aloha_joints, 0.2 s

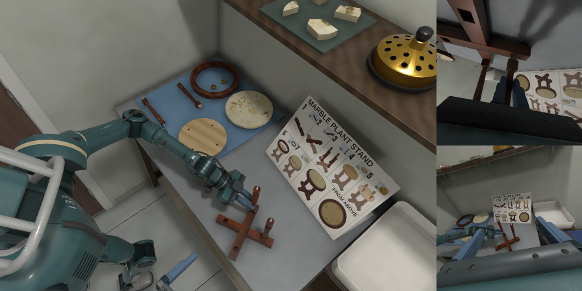R joints 50 58 -7 142 -107 73 31, 407 -175 442, 78 55 -29, 58 -82 1, 110. L joints 52 41 -67 96 45 -34 20, 591 97 97, 65 -51 -56, 62 78 1, 14. Torso joints 403. Base. Camera 395 -286 1073, 12 54 -83, 98 -22 -1
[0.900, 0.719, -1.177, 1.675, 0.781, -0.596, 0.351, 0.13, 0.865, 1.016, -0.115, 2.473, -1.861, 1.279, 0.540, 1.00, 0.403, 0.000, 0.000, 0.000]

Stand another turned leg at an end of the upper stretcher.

[0.902, 0.709, -1.180, 1.659, 0.782, -0.590, 0.344, 0.00, 0.865, 1.016, -0.115, 2.472, -1.861, 1.279, 0.540, 1.00, 0.403, 0.000, 0.000, 0.000]
